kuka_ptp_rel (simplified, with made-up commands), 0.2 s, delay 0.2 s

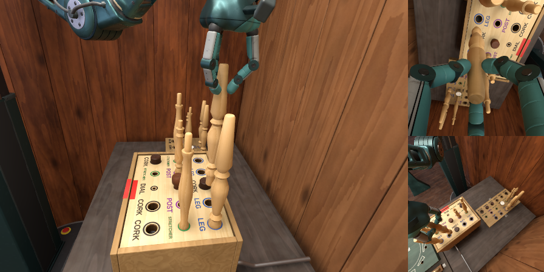R joints 36 59 69 13 -90 164, 583 -337 472, 0 1 -100, -96 27 0, 18, tips 0 -16 152, 15 8 151, -16 9 151. Torso joints 826. Base. Camera 486 -723 557, 16 88 -44, 99 -14 8

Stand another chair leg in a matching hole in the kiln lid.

PTP_REL {A1 0.28, A2 -0.42, A3 -0.57, A4 -0.07, A5 1.03, A6 -0.33}
GRIP(2.7)
